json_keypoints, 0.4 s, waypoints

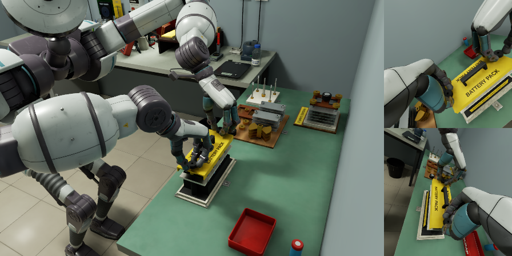R 723 -113 140, 2 -1 -100, 45 89 0, 15, tips 21 40 153, 34 75 155, 9 76 154. L 728 81 139, 0 0 -100, -98 19 0, 17, tips 22 -39 153, 34 -76 154, 9 -77 154. Base. Camera 1040 -680 674, -40 74 -54, 89 45 -5
{"right": {"points": [721.1, -112.2, 259.7, 715.5, -129.0, 139.7, 731.4, -97.4, 139.7], "thumb": [21.5, 39.8, 153.2], "index": [33.6, 75.1, 154.9], "middle": [8.7, 76.0, 154.1]}, "left": {"points": [727.9, 81.7, 259.3, 710.0, 84.8, 139.3, 746.4, 77.8, 139.4], "thumb": [21.6, -39.5, 152.5], "index": [33.9, -76.5, 154.3], "middle": [9.3, -77.3, 153.8]}, "base": [0.0, 0.0, 0.000]}

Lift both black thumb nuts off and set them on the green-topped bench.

{"right": {"points": [724.5, -113.0, 260.9, 726.4, -123.6, 140.9, 723.2, -102.9, 140.8], "thumb": [21.8, 48.0, 151.0], "index": [33.0, 70.8, 153.4], "middle": [8.7, 73.7, 153.1]}, "left": {"points": [727.7, 79.7, 261.0, 717.9, 75.4, 141.0, 738.5, 84.8, 141.1], "thumb": [22.5, -46.9, 150.7], "index": [33.0, -72.1, 153.3], "middle": [8.9, -73.4, 152.2]}, "base": [0.0, -0.4, 0.001]}
